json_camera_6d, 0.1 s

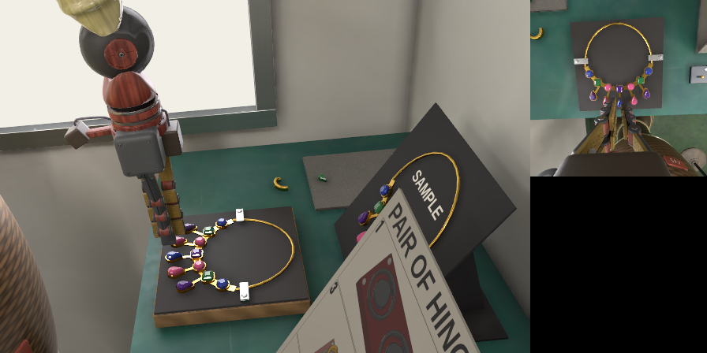R -139 75 776, 10 82 57, 7 56 -82, 8. Camera 567, -6 -83 -55
{"arm": {"position": [-0.139, 0.075, 0.776], "rotation": [0.992, -0.128, 0.001, 0.073, 0.561, -0.824], "gripper": 0.008}}

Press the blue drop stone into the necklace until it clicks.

{"arm": {"position": [-0.142, 0.048, 0.759], "rotation": [0.979, -0.200, -0.051, 0.077, 0.583, -0.809], "gripper": 0.048}}
